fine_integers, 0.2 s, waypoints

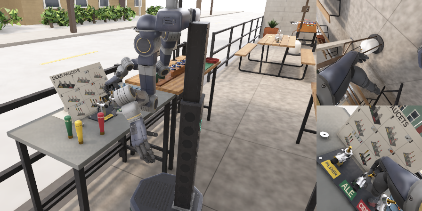R 421 -51 107, -2 0 -100, 99 14 -2, 3, tips 17 33 107, 18 58 108, 6 45 65, -10 43 57, -22 41 52. L -28 463 138, -58 -43 -69, 5 -87 50, 96, tips 15 12 123, 21 -106 124, 4 -106 125, -13 -107 122, -28 -104 102. Base. Camera -269 1202 682, 26 -87 -42, -96 -30 3
42142,-5087,10685,-20504,-23584,295,343,1737,3298,10654,1829,5827,10786,630,4456,6462,-974,4269,5715,-2179,4118,5184,-2850,46255,13825,24964,-1538,-8251,9600,1504,1200,12308,2110,-10567,12423,401,-10621,12530,-1255,-10690,12154,-2815,-10437,10222,0,0,0

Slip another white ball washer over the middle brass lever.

42156,-5082,10727,-20494,-23582,282,41,1737,3448,10604,1879,5577,10686,630,4466,6465,-980,4283,5689,-2119,4037,5249,-2849,46240,13836,24975,-1531,-8256,9600,1504,1200,12308,2110,-10567,12423,401,-10621,12530,-1255,-10690,12154,-2815,-10437,10222,-8,-5,0
